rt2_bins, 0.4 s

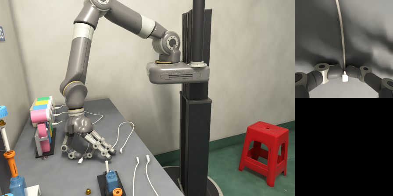R 468 360 5, -3 18 -98, -98 17 6, 5, tips 0 -15 158, 30 124 158, 0 13 160, -30 124 157. Base. Camera 234 1105 462, -6 -96 -28, -100 7 -4

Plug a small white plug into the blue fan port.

0 128 129 126 128 128 128 246 128 128 128 128 129 127 128 128 128 128 128 128 128 128 128
